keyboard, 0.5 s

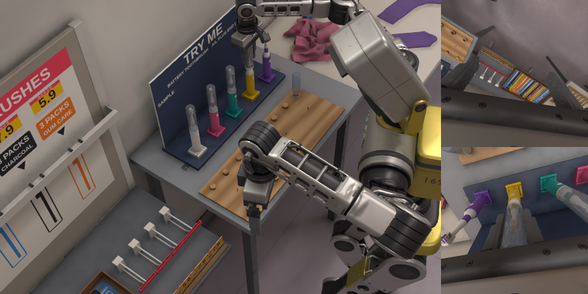R -12 1320 1447, 0 100 0, -60 0 -80, 28. L 6 1037 683, 0 100 0, -27 0 -96, 110. Base. Camera 1514, -6 77 63, 100 8 0

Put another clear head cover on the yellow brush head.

R> f25 x2
